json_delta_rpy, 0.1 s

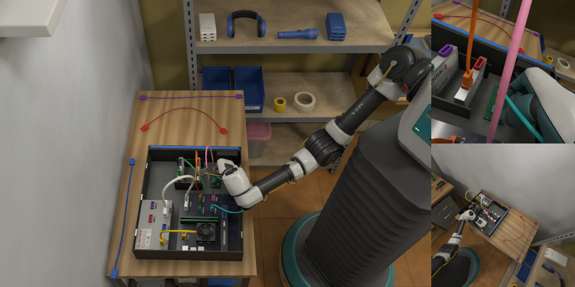R 497 -381 49, 24 -21 -95, -57 -82 3, 0, tips 14 36 125, 16 56 125, 7 45 63, -10 43 56, -22 42 51. Base. Camera 842 226 1215, -29 -52 -81, -87 50 0

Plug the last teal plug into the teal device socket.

{"arm": {"position": {"x": 0.3, "y": -0.2, "z": -0.9}}}
